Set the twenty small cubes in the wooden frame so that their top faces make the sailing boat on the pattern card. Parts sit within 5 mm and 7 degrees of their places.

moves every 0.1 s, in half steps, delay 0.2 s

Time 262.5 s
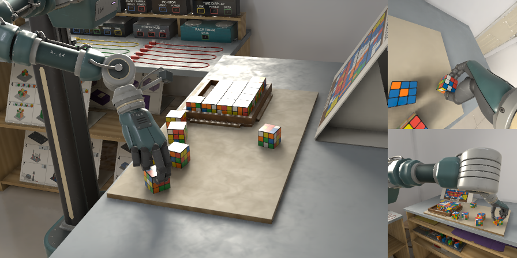C527 R469650497500600500549500413038t515521624i524573625m507573625r490540562l479540556e377575527

R499440503500502500500r500501497l500500498
R500428504500500500500
R503434514500492500500r500501498l500501498
R507448529501482502500
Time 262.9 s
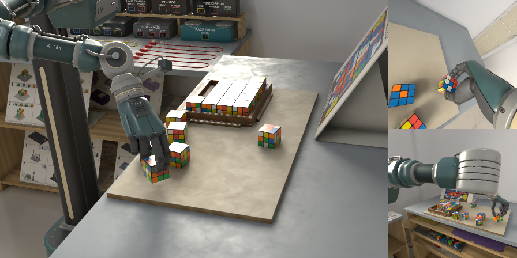C527 R468641497500600500549500413038t515520624i523573625m507573625r490540559l479540554e375575528

R514470554501466502500
R521486582500450500500r500501498l500501499
R526498606500434500500
R530500617500424500500
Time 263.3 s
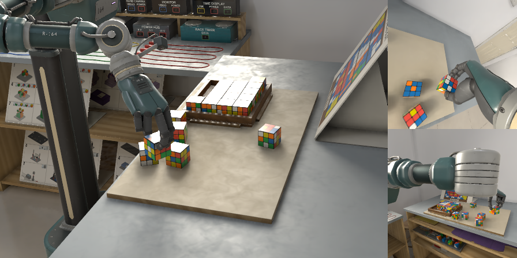C527 R471633504500600500563500422038t515520624i523573625m507573625r490541558l478541552e373575529

R532500623502420499500t500511498i500494499r500502499
R533500625502420499500
R533498625502420499500
R533500626502420499500
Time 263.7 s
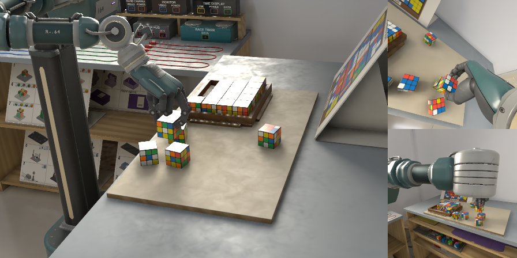C527 R477633527500600500593500464038t515520624i524573625m507573625r490543556l478542551e372575529

R533500625503420501500
R533500626502418499500
R533500626502418499500
R532500627502420499500
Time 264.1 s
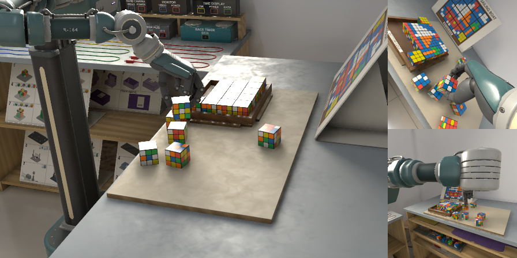C527 R483632551499600499598501518038t515520624i524573625m507573625r490543556l478542551e380574527

R533500625503420501500
R532502623503422501500
R528506613500428500500
R525508600500436500500
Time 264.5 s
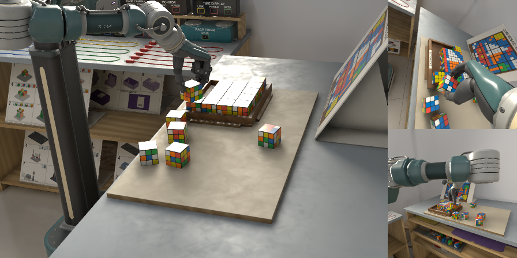C527 R490633576500600500573500568038t515520624i524573625m507573625r490543556l478542551e399572524

R519508576502450499500
R513506557502466499500
R506502532502480499500
R502500516
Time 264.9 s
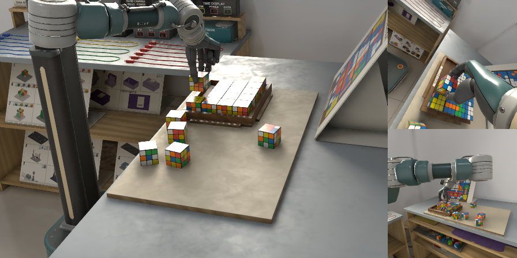C527 R495634594500600500540500592038t515520624i524573625m507573625r490543556l478542551e420574526

R500500506500498500500
hold
hold
Rt502511498m499494499
